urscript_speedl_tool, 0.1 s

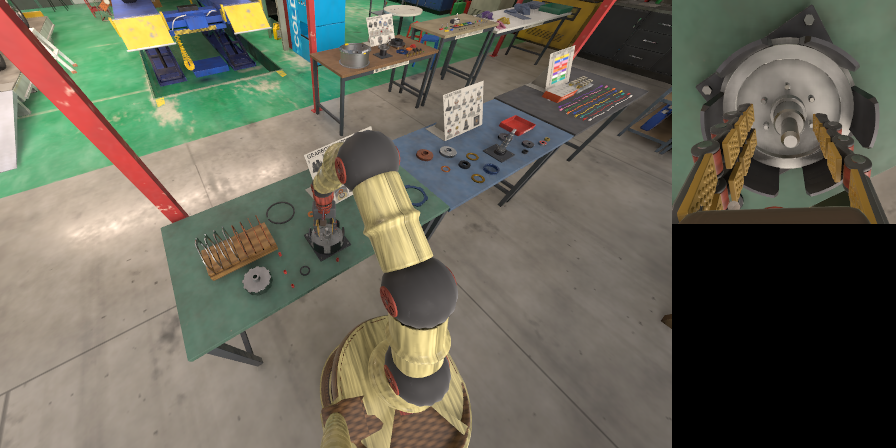R -45 844 574, 0 100 -1, 100 0 3, 57. Base. Camera 927, 0 81 59, 100 0 0

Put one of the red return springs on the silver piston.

speedl(in_tool([-0.002, -0.001, -0.118, 0.00, 0.00, 0.00]), a=5)
rq_move(145)
set_base([0.000, 0.000, 0.00])
